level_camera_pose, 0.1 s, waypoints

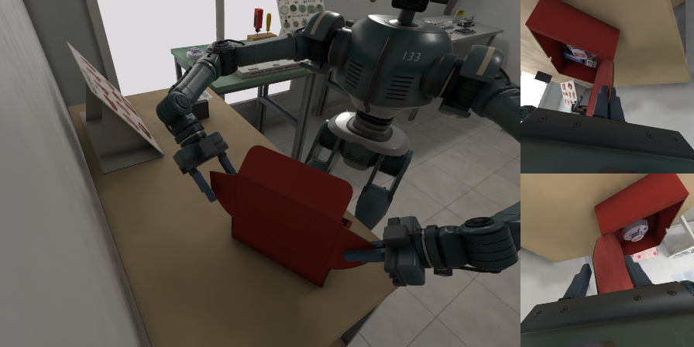R -48 461 470, 57 65 -50, 70 -7 71, 60. L 210 460 312, -70 64 31, -37 5 -93, 2. Base. Camera 620, 5 66 75, 100 -8 0
R488615367557565450570493571060 L553615328430564531463505407002 B500500500

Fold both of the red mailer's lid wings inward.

R489616367557565450571493571060 L553615328429564529465504407000
